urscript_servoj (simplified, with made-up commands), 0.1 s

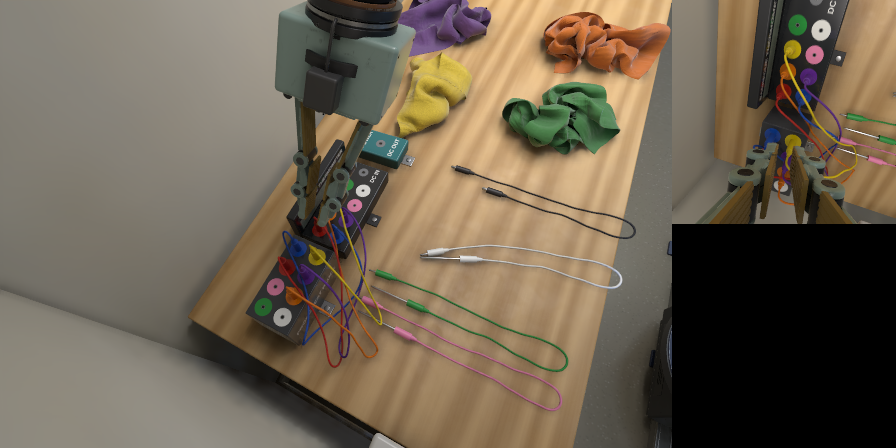R joints -13 57 67 -151 -47 78, 1034 355 183, 13 40 -91, -98 -8 -18, 17. Torso joints 183. Base. Camera 825 552 615, 34 -36 -87, -87 -47 -14
servoj([-0.2263, 0.9861, 1.1681, -2.6324, -0.8193, 1.3625])
rq_move(230)
set_torso([0.183])
set_base([0.000, 0.000, 0.0000])

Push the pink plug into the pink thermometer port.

servoj([-0.2700, 0.8905, 1.3933, -2.6296, -0.5128, 1.1523])
rq_move(226)
set_base([0.000, 0.000, -0.0001])
